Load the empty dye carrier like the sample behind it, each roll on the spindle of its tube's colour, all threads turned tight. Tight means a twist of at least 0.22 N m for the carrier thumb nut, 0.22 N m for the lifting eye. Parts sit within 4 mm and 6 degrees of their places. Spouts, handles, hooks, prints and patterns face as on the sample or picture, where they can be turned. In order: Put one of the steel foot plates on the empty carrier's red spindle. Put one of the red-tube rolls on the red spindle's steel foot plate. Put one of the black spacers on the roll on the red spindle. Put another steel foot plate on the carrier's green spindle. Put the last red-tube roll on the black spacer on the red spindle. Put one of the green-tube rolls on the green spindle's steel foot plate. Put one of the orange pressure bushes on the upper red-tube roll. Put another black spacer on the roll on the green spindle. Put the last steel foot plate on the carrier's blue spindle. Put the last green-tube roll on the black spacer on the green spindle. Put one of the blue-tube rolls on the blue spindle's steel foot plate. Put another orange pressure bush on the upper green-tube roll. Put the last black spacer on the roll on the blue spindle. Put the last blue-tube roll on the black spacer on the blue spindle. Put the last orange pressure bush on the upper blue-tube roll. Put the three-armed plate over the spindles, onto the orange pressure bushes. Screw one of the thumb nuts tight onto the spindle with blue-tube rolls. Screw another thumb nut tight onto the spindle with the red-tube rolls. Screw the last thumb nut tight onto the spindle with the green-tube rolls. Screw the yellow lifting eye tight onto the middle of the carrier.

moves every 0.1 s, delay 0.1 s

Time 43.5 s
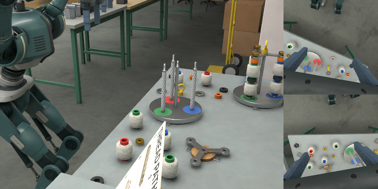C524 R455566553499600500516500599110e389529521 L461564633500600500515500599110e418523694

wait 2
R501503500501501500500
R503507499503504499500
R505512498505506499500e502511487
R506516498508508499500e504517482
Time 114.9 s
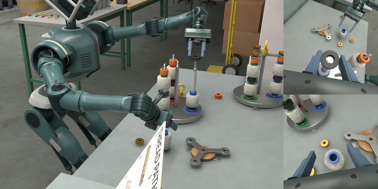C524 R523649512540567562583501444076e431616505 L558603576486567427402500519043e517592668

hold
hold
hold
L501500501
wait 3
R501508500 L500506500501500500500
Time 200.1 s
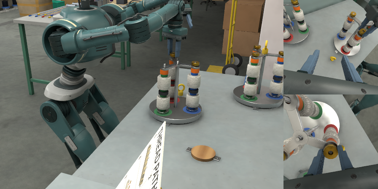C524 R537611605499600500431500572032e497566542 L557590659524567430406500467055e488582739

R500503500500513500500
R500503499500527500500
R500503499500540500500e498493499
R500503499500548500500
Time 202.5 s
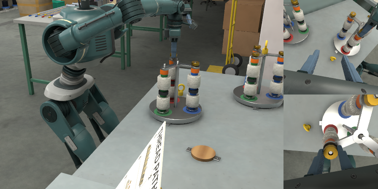C524 R537611605500600500476500403031e491547546 L557590659524567430406500467055e488582739

R500501501500553500500
R500501501500552500500
R500501501500552500500
R501501501500551500500
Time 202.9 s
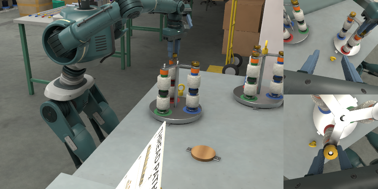C524 R537611605500600500414500448031e488542549 L557590659524567430406500467055e488582739

R501501501500551500500
R501501501500550500500e492487511
R501501500500543500500
R501501500500534499500
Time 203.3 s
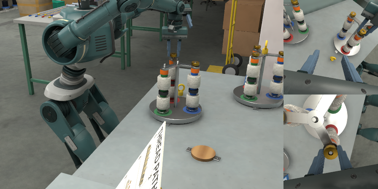C524 R537611605499600499402500521031e486537553 L556590659524567430406500467055e488582739

R501501500500520499500
hold
hold
R501501500500486500512
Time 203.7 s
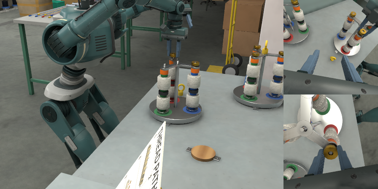C524 R537611605500600499410500545031e485536554 L556590659524567430406500467055e487582739

R501501500500470500500
R501501500500458500500
R500500500500451500500
R500499500500449500500
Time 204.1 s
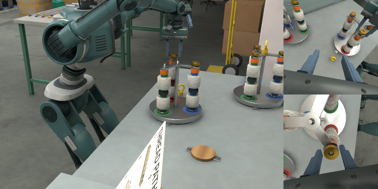C524 R537612605499600499400499498043e487540551 L557590659524567430406500467055e488582739

R500499500500448500500
R500500500500447500500
R500500500500447500500
R500500500500448500500
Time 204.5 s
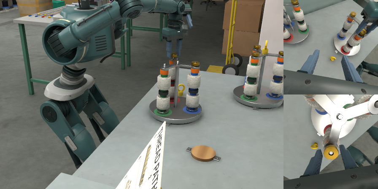C524 R537611605499600500424499435043e489544548 L557590659524567430406500467055e488582739

R500500500500448500500
R500500500500448500500
R500500500500448500500
R500500500500448500500e503507497
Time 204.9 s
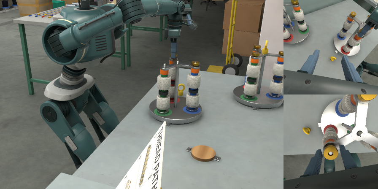C524 R537611605500600500503500400043e492550544 L557590659524567430406500467055e488582739

R500500500500448500500
R500500501500448500500
R500500500500447500500
R500500500500448500500
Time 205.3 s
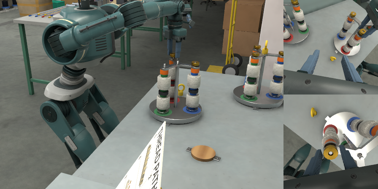C524 R537611605500600500573500432043e494554543 L557590659524567430406500467055e487582739

R500500500500449500500
R500500500499448500500
R500500500499448500500
R499500500500447501500
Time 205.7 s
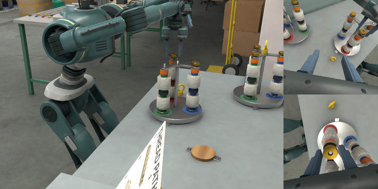C524 R537611605500600499600500503043e495558542 L557590659524567430406500467055e487582739

R500500500500447501500
R500500500500448500500
R500500500500448500500e501504500
R500500500500448500500
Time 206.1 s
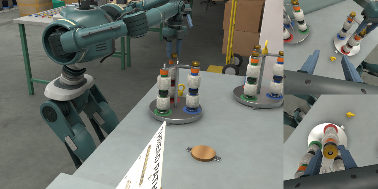C524 R537611605500600500568500573043e496561542 L557590659524567430406500467055e488582739

R500500500500447500500
R500500500500448500500
R500500500499449500500
R500500500499455500500
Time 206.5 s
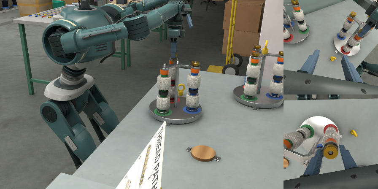C524 R537611605500600500496500600043e497564542 L557590659524567430406500467055e488582739

R500500500500468500460
R500500500500494500460
R500500500500521500460
R500500500500540500500
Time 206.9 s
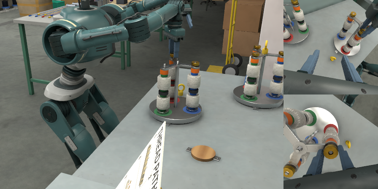C524 R537611605500600500468500595031e497564542 L557590659524567430406500467055e488582739

R500500500500549500500
R500500500500552500500e498491501
R500500500500553500500
R500500500500552500500
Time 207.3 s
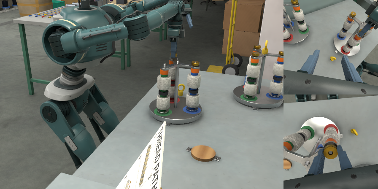C524 R537611605500600500539501592031e496561542 L557590659524567430406500467055e488582739

R500500500500553499500
R500500500500553499500
R500500500500553500500
R500500500500553499500
